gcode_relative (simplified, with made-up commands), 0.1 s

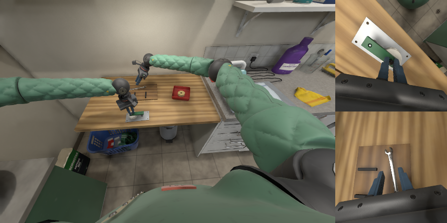R 956 47 75, -3 59 -81, 100 5 0, 35. L 655 106 54, -2 -1 -100, -36 93 -1, 12. Base. Camera 142 -16 628, 62 -15 -77, -23 -97 0

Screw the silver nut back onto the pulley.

T2 G91 G1 X0.5 Y0.0 Z-0.1 A0.0 B0.0 C-5.6 S0.1
